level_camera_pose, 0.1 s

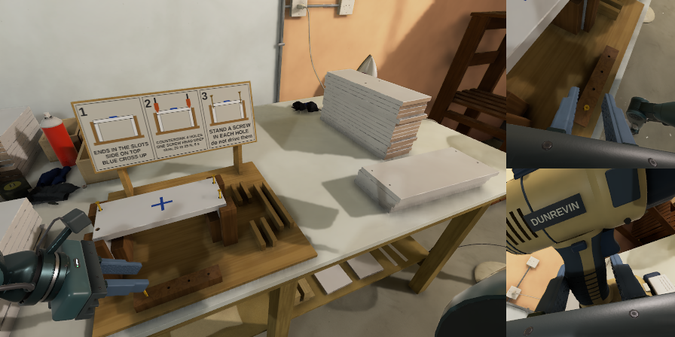R 657 94 459, 47 13 87, 64 62 -44, 50. L -207 411 246, 57 71 42, 59 0 -80, 31. Base. Head -22 36. Camera 513, 0 58 81, 100 0 0
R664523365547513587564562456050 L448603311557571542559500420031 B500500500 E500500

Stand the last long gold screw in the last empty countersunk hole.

R664522364548512587565561456040 L448606311557571542559500420031
